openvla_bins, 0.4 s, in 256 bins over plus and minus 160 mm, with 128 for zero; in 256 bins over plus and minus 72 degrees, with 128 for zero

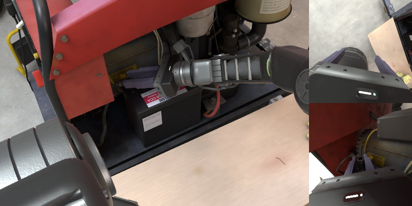R -67 -66 959, -89 5 44, 25 -76 60, 26. L -43 216 385, 7 64 77, 31 -74 59, 110. Camera 903, -7 -64 -77

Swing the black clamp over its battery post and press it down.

128 129 129 125 137 121 0 128 128 128 128 128 128 255
